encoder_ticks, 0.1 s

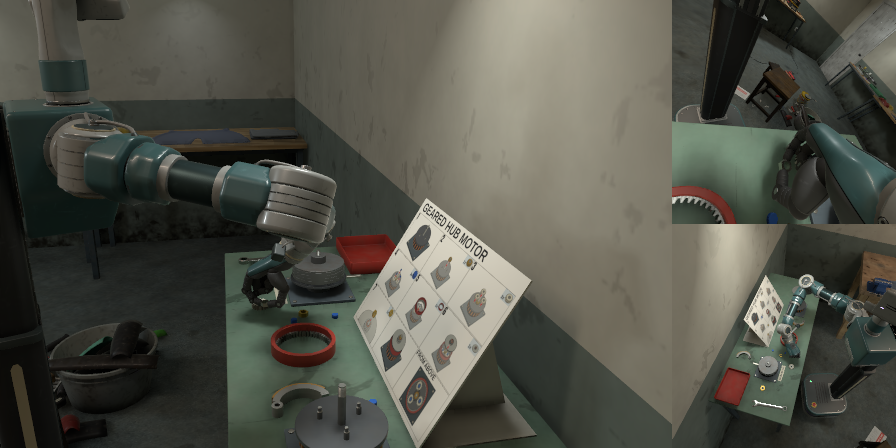R joints 83 51 -111 109 116 -56 -83, 369 -95 35, 0 -1 -100, -59 81 -1, 5, tips 17 33 106, 18 60 107, 6 45 63, -10 43 56, -22 42 50. Torso joints 736. Base. Camera -40 -1104 585, 47 82 -32, 87 -50 1
2989,2626,791,3294,3364,1407,1103,5,17,33,106,18,60,107,6,45,63,-10,43,56,-22,42,50,736,0,0,2048

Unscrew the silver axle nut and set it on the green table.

2955,2640,777,3293,3343,1457,1117,0,17,37,104,19,54,104,6,45,63,-11,42,56,-22,42,50,736,0,0,2048
